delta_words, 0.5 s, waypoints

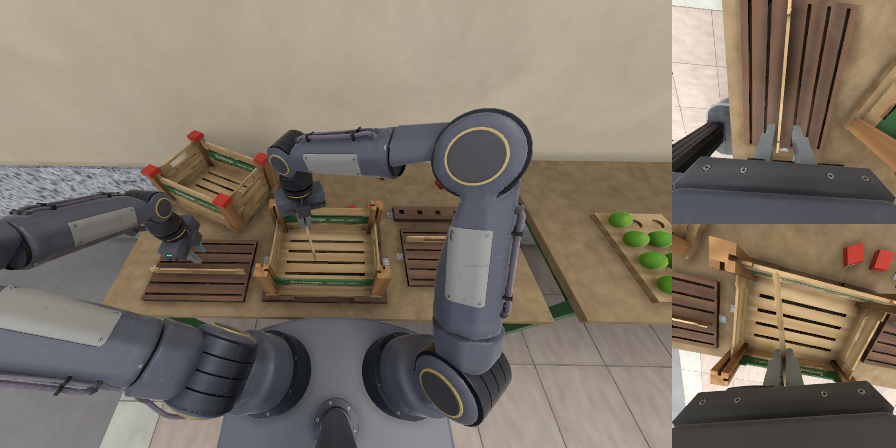R -81 523 353, 2 100 -4, 96 -1 29, 5. L -396 616 306, 0 100 0, 2 0 100, 24. Base. Camera 746, 0 83 56, 100 0 0

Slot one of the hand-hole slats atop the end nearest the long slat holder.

R left 112 down 12 away 1 cw 18 close 5 L right 0 tipaway 0
